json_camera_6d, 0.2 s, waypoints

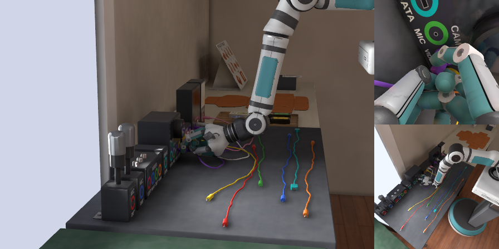R -9 84 1871, -89 35 29, 10 -47 88, 27, tips 0 24 114, 8 -12 139, 3 17 143, 19 -13 94, 24 8 72. Base. Camera 519, 0 -98 -21
{"arm": {"position": [-0.009, 0.084, 1.871], "rotation": [-0.442, -0.809, -0.388, 0.095, -0.472, 0.876], "gripper": 0.027, "thumb": [0.000, 0.024, 0.114], "index": [0.008, -0.012, 0.139], "middle": [0.003, 0.017, 0.143], "ring": [0.019, -0.013, 0.094], "little": [0.024, 0.008, 0.072]}, "base": [0.000, 0.000, 0.000]}

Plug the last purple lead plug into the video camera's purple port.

{"arm": {"position": [-0.014, 0.081, 1.869], "rotation": [-0.439, -0.810, -0.388, 0.096, -0.472, 0.876], "gripper": 0.026, "thumb": [0.000, 0.032, 0.091], "index": [0.009, 0.001, 0.138], "middle": [0.009, 0.004, 0.140], "ring": [0.012, -0.017, 0.093], "little": [0.021, 0.007, 0.092]}, "base": [0.000, 0.000, 0.000]}
